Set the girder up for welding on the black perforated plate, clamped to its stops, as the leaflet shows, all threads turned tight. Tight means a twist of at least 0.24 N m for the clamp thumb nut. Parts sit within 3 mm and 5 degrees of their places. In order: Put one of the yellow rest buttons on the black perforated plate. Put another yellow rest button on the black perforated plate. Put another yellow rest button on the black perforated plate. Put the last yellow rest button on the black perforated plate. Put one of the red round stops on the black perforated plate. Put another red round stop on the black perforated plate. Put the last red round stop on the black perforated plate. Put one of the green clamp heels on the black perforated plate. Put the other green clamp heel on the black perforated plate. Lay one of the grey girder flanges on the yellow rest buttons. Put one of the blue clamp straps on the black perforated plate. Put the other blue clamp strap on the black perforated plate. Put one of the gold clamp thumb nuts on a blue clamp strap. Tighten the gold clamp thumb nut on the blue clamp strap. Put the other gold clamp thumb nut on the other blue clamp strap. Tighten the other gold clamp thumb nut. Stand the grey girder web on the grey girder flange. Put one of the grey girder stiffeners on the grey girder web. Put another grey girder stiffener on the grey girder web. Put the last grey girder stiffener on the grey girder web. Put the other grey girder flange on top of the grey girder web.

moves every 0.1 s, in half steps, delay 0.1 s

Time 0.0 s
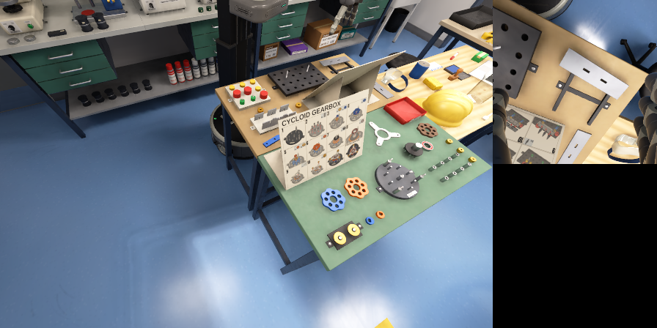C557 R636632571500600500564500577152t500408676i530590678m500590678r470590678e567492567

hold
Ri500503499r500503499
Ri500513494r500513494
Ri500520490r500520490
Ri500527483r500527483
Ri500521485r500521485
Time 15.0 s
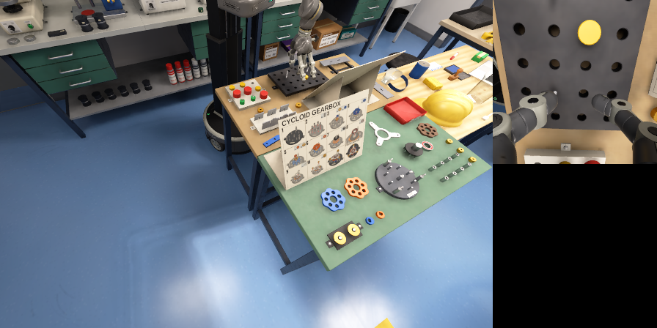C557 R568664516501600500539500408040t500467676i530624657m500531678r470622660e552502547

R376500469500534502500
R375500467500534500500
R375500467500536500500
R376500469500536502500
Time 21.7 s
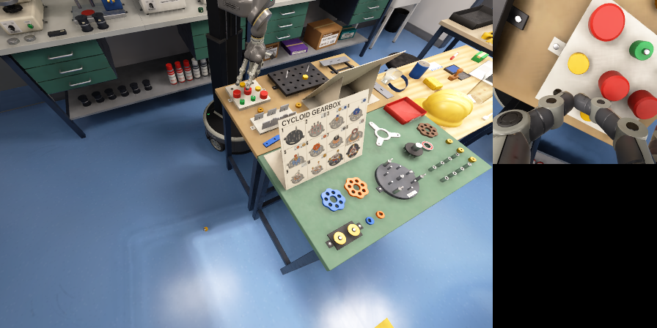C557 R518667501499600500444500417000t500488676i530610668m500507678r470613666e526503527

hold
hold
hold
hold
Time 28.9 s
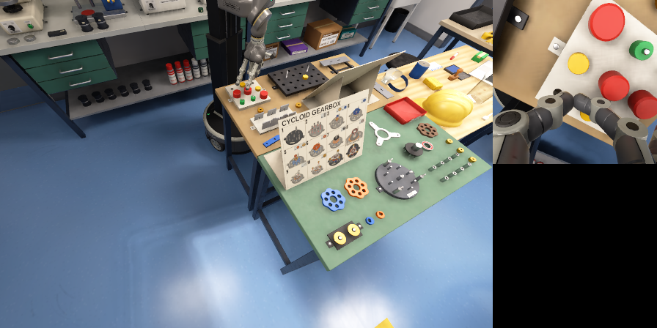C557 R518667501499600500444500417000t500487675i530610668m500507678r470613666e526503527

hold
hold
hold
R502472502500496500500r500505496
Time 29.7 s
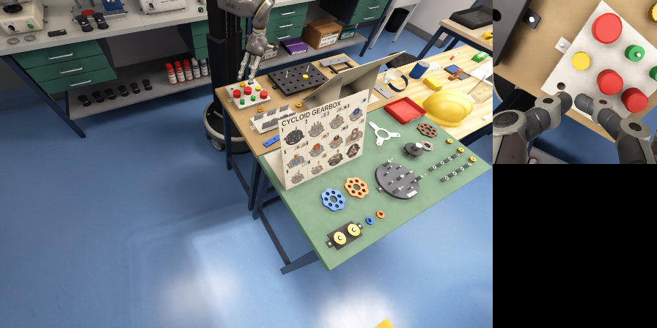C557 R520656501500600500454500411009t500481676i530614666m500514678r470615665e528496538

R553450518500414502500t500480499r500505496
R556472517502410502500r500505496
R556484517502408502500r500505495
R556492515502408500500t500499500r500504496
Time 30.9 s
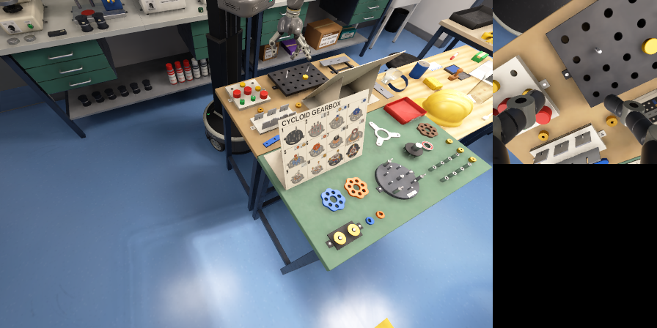C557 R558643513499600500600501507071t500452676i530625657m500546679r470625657e528489552

R554500518500412500500
R556502517500410500500
R557502519500410500500
R554504518502414500500
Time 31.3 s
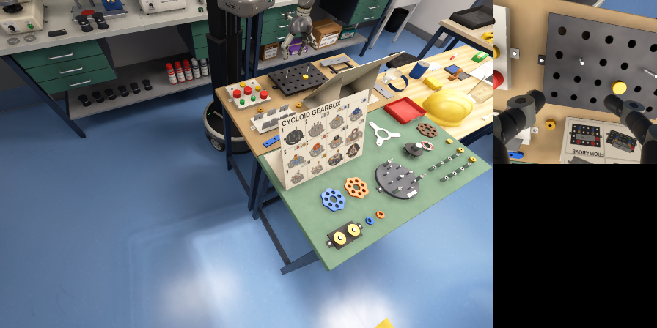C557 R570644517499600500572501569071t500452676i530625657m500546679r470625657e530491550

R552506516502420498500
R541510510500436498500
R526512509500458500500
R513508506500480500500
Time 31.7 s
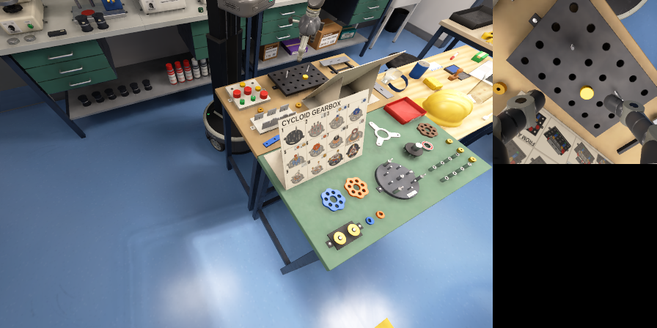C557 R580645520499600500525500597071t500452676i530625657m500546679r470625657e533493545

hold
hold
hold
B500500498
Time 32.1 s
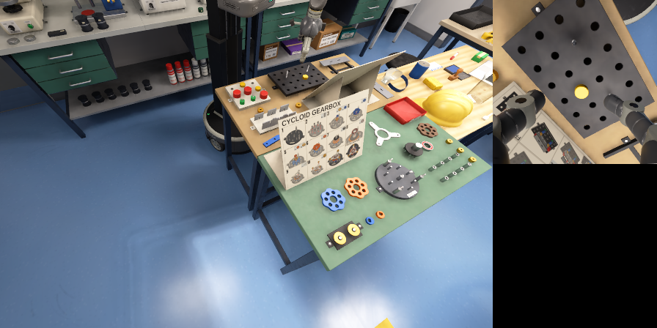C557 R581646521499600500520500598071t500452676i530625657m500546679r470625657e533494545

B500500492
B500500484
B500500476
B500500468
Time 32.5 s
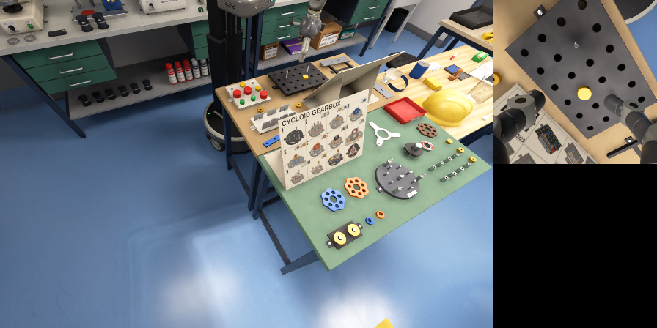C557 R579646518499600500523500597071t500452676i530625657m500546679r470625657e531494543

R500500498 B500500460
B500500453
R498500498 B500500446
B500500441
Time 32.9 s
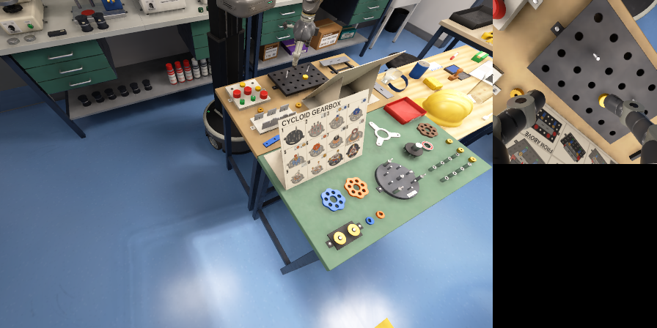C557 R568646507499600500536500593071t500452676i530625657m500546679r470625657e523494538

B500500435
B500500430
B500500426
B500500423
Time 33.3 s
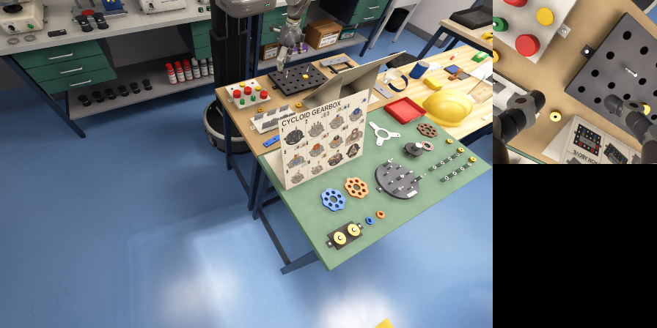C557 R548646493499600500554500584071t500452676i530625657m500546679r470625657e511494532

B500500421
B500500419
B500500418
B500500418
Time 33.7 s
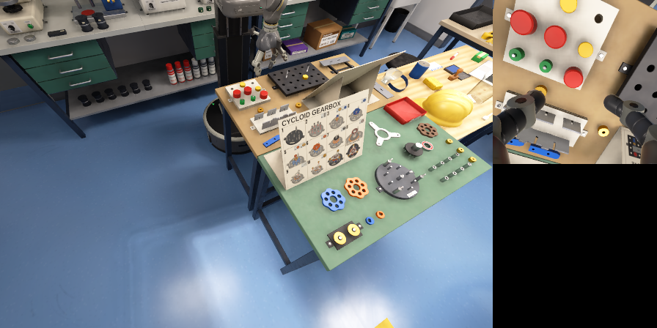C557 R521646482500600500573500568071t500452676i530625657m500546679r470625657e494494529

B500500419
B500500421
B500500424
B500500427
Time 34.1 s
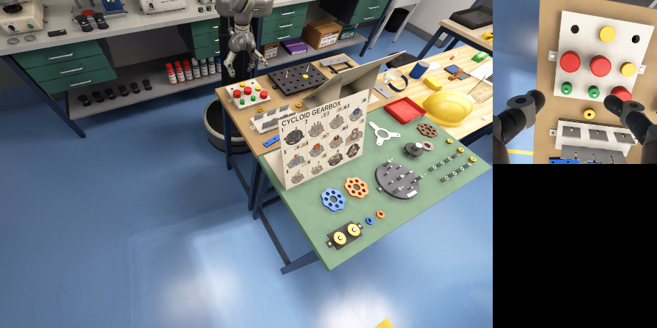C557 R493646478500600500587500549071t500452676i530625657m500546679r470625657e478494530

B500500431
B500500436
B500500442
B500500448
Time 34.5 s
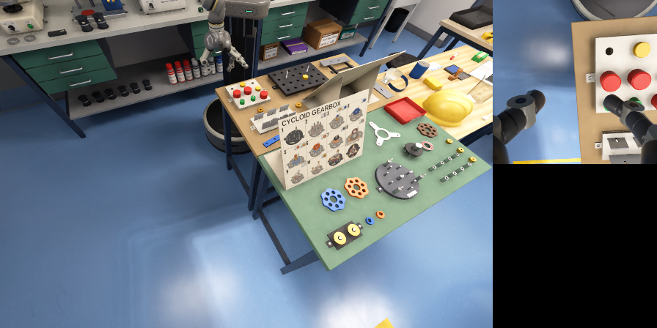C557 R469646480500600500595500530071t500452676i530625657m500546679r470625657e466494534

B500500455
B500500462
B500500470
R502498500 B500500478
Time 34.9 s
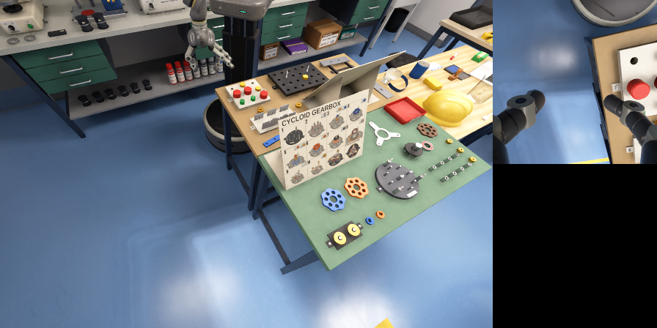C557 R455646483500600500598500518071t500452676i530625657m500546679r470625657e460494537

B500500486
R502500500500498500500 B500500493
hold
hold
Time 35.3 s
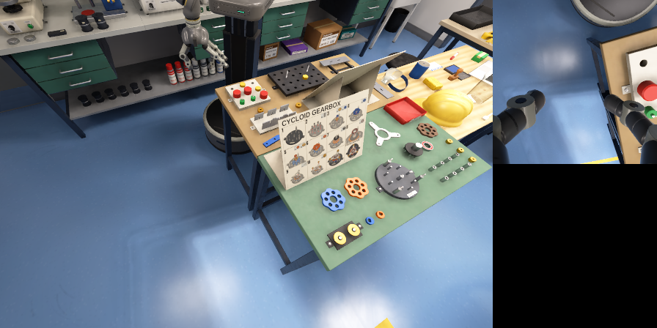C557 R450646485500600500599500514071t500452676i530625657m500546679r470625657e457494538

hold
B500500499
B500500494
B500500486
B500500478
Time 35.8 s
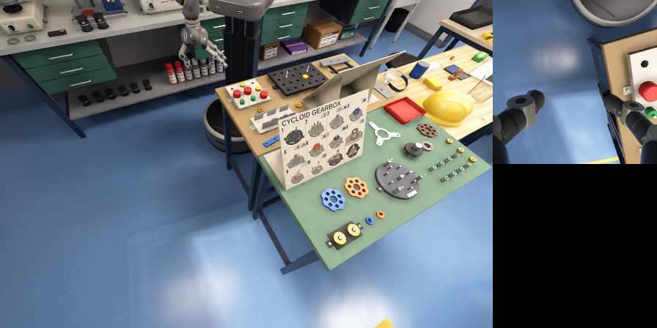C557 R448646486500600500599500512071t500452676i530625657m500546679r470625657e456494539

B500500471
B500500464
R498500500 B500500457
B500500450
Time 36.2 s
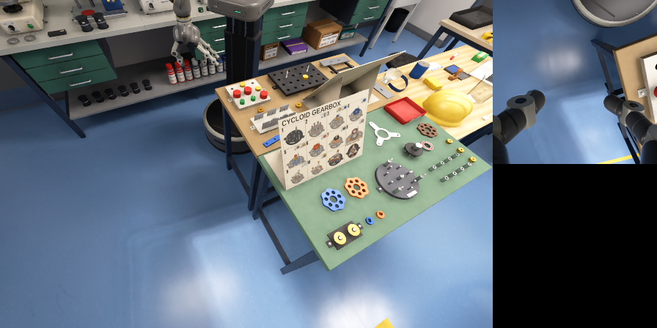C557 R436646491500600500600500502071t500452676i530625657m500546679r470625657e450494543

B500500445
B500500439
R500500502 B500500434
B500500430
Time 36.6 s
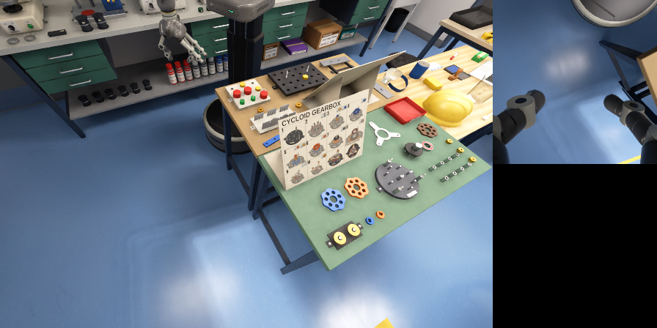C557 R418646503500600500599500483071t500452676i530625657m500546679r470625657e441494551

B500500426
B500500424
B500500421
B500500419
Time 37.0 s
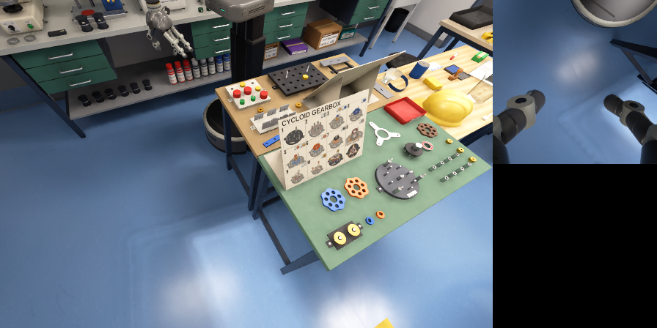C557 R399646522500600500592500461071t500452676i530625657m500546679r470625657e432494564

B500500417
B500500417
B500500417
B500500419
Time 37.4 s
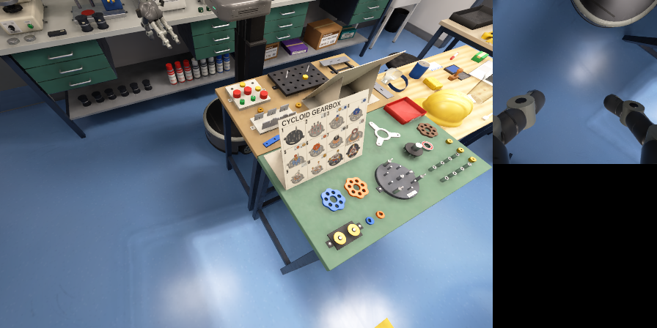C557 R383646548500600500579500439071t500452676i530625657m500546679r470625657e426494580

B500500420
B500500423
B500500426
B500500430
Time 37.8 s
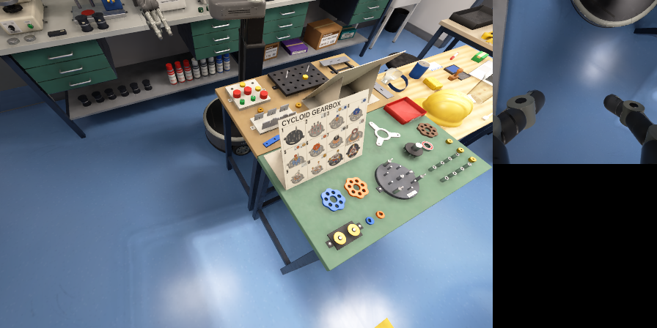C557 R375646574500600500563500422071t500452676i530625657m500546679r470625657e424494595

B500500434
B500500440
B500500445
B500500451
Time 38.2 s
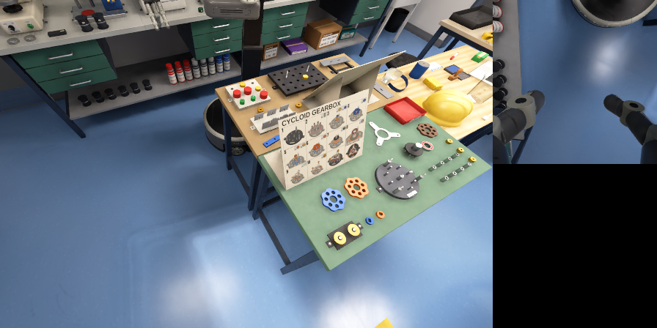C557 R373646596500600500547500412071t500452676i530625657m500546679r470625657e425494608

B500500457
B500500464
B500500471
R500500498 B500500479
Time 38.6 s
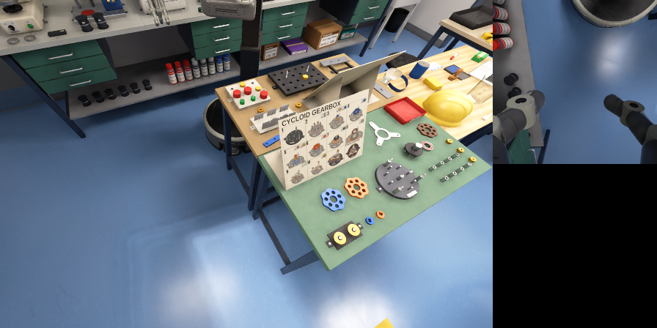C557 R374646609500600500537500407071t500452676i530625657m500546679r470625657e427494614

B500500487
R500500498 B500500494
B502500501
B506500507
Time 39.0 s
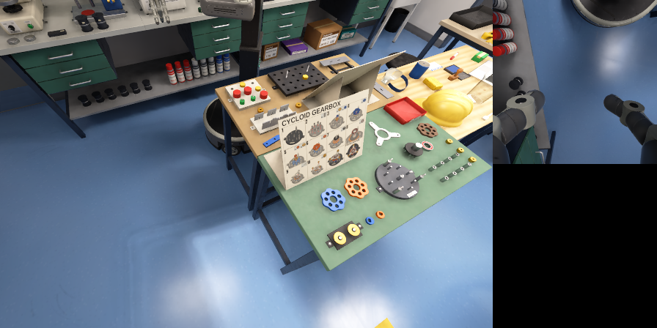C557 R374646612500600500534500406071t500452676i530625657m500546679r470625657e428494617

B511500514
B516500520
R498500498 B520500526
B525501532
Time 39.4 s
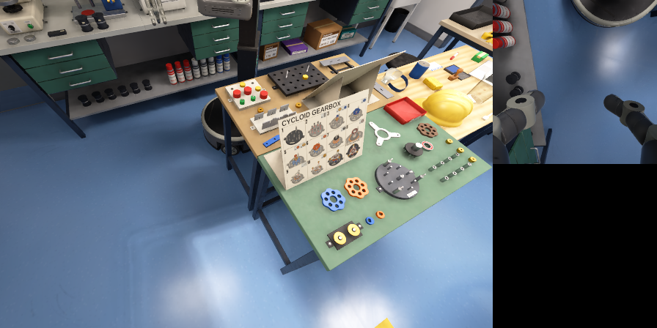C557 R367646606500600500540500408071t500452676i530625657m500546679r470625657e420494614

R500500498 B530501538
B534501542
B538502547
B543502552
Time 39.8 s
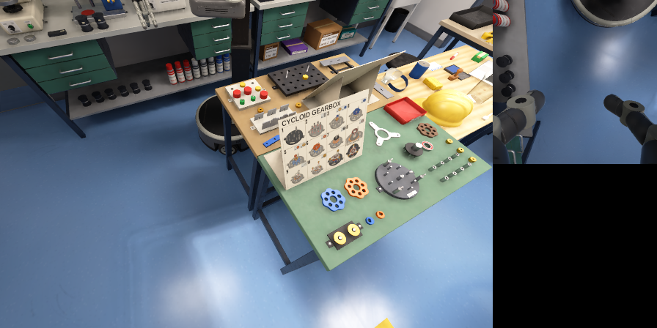C557 R354646594500600500549500413071t500452676i530625657m500546679r470625657e408494608

B546502555
B550503561
B553503566
B556504568
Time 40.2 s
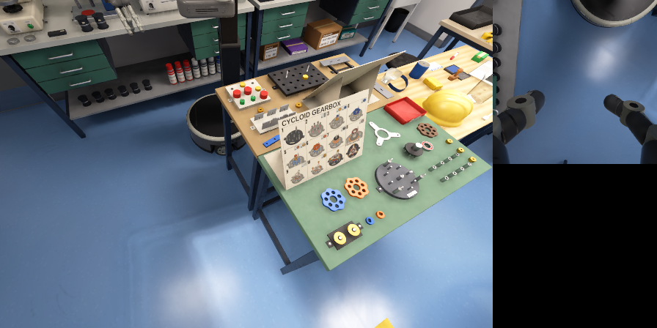C557 R333646567500600500566500425071t500452676i530625657m500546679r470625657e381494590

R500500498 B558504571
B561504574
B563504576
B566505580
